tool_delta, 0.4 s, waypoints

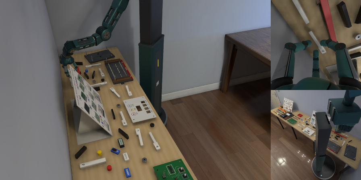R -508 879 1477, 0 100 0, 81 0 -59, 30, tips 0 -23 152, 20 12 152, -20 12 153. Base. Camera 954, -2 58 82, 100 3 0

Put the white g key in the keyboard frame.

R491499554501500500501t500500500i501500500m499500500 B500500500
